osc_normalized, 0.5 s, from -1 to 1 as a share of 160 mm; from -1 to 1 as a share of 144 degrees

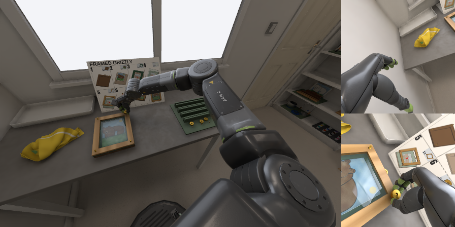R 647 -142 49, 0 0 -100, 94 33 0, 16, tips 14 31 124, 24 63 125, 6 61 125, -10 43 56, -22 42 51. L 298 407 348, 0 0 -100, -100 0 0, 96, tips 15 12 123, 21 -106 124, 4 -106 125, -13 -107 122, -28 -104 102. Base. Head -36 41. Camera 110 -49 539, 55 -45 -71, -59 -81 6

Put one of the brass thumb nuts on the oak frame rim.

[0.003, 0.002, -0.001, -0.001, 0.002, -0.252, 0.97, 0.000, 0.000, 0.000, 0.000, 0.000, 0.000, 0.000, 0.000, 0.000, 0.000, 0.000, 0.000, 0.000, 0.000, 0.000, 0.000, 0.000, 0.000, 0.000, 0.000, 0.000, -1.00, 0.000, 0.000, 0.000, 0.000, 0.000, 0.000, 0.000, 0.000, 0.000, 0.000, 0.000, 0.000, 0.000, 0.000, 0.000, 0.000, 0.000, 0.000, 0.000, 0.000]
